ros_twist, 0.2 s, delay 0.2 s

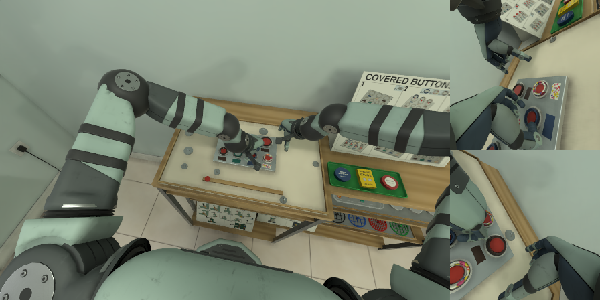R 563 -136 74, 0 -1 -100, 97 24 0, 58, tips 13 -10 103, 13 86 105, 5 36 62, -8 34 56. L 493 -35 38, 0 -1 -100, -84 55 -1, 20, tips 14 -16 91, 14 -61 92, 5 -37 58, -8 -34 52. Base. Head 10 57. Camera 124 11 623, 53 9 -84, 17 -98 0

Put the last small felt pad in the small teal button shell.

right_twist: {linear: {x: 0.000, y: 0.000, z: 0.000}, angular: {x: 0.00, y: 0.00, z: 0.00}}
right_gripper: {position: 0.059}
right_thumb: {thumb_x: 0.000, thumb_y: 0.000, thumb_z: 0.000}
right_index: {index_x: 0.000, index_y: 0.000, index_z: 0.000}
right_middle: {middle_x: 0.000, middle_y: 0.000, middle_z: 0.000}
right_ring: {ring_x: 0.000, ring_y: 0.000, ring_z: 0.000}
left_twist: {linear: {x: -0.088, y: 0.106, z: -0.005}, angular: {x: 0.01, y: 0.00, z: -0.63}}
left_gripper: {position: 0.020}
left_thumb: {thumb_x: 0.000, thumb_y: 0.000, thumb_z: 0.000}
left_index: {index_x: 0.000, index_y: 0.000, index_z: 0.000}
left_middle: {middle_x: 0.000, middle_y: 0.000, middle_z: 0.000}
left_ring: {ring_x: 0.000, ring_y: 0.000, ring_z: 0.000}
cmd_vel: {linear: {x: 0.000, y: 0.000}, angular: {z: 0.00}}
head: {pan: 0.00, tilt: 0.00}
